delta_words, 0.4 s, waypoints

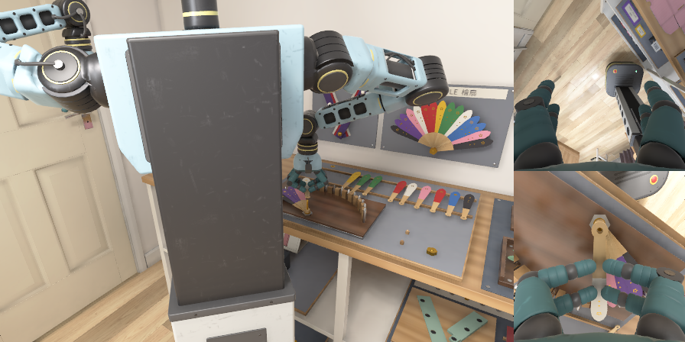R 133 470 907, 0 100 0, -100 0 10, 6, tips 19 -11 108, 19 11 109, -19 9 107, -19 -10 107. L -448 157 874, 0 100 0, 99 0 16, 112, tips 19 66 131, 19 -66 131, -19 -66 131, -19 66 131. Base. Camera 1322, -2 40 92, 100 5 0

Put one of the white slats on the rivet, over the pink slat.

R down 6 tipaway 0 close 6t500502499i500497498m500499499r500500500 L right 0 B500500500
